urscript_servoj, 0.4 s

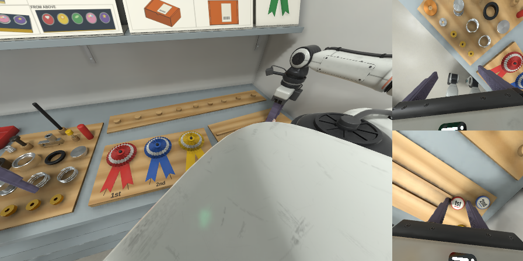R joints 82 130 -86 106 94 -87 -17, 132 -634 21, 0 0 -100, -13 -99 0, 54. L joints 119 34 -104 100 -66 88 -100, 441 139 132, 0 0 -100, 30 -95 0, 128. Torso joints 284. Base. Head -52 46. Camera 120 -63 414, 43 -55 -72, -78 -62 0
servoj([1.4289, 2.2708, -1.4995, 1.8423, 1.6467, -1.5110, -0.3001]) # right
rq_move(148) # right
servoj([2.0686, 0.5923, -1.8223, 1.7456, -1.1583, 1.5383, -1.7395]) # left
rq_move(0) # left
set_torso([0.284])
set_base([0.000, 0.000, 0.0000])
set_head([-0.9023, 0.8009])

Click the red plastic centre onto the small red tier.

rq_move(244) # right
set_base([0.000, 0.000, 0.0001])
set_head([-0.9005, 0.8001])
